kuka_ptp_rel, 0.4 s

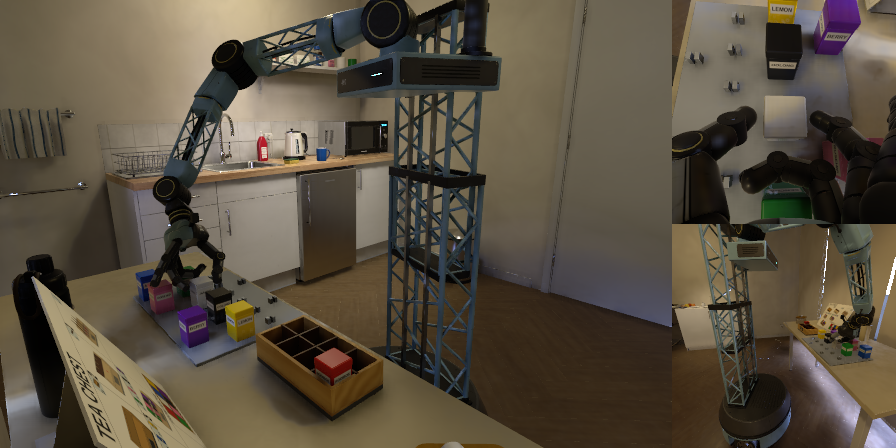R joints 44 95 36 84 -15 38 -38, 622 15 78, -16 67 -73, 96 29 5, 61, tips 0 -43 176, 30 115 165, 0 40 179, -30 -26 119. Torso joints 827. Base. Camera 648 1061 481, -35 -90 -25, -93 37 -2

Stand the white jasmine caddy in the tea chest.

GRIP(29.6)
SET_thumb({thumb_x 0.0, thumb_y 12.7, thumb_z -0.7})
SET_middle({middle_x 0.0, middle_y -18.0, middle_z -1.8})
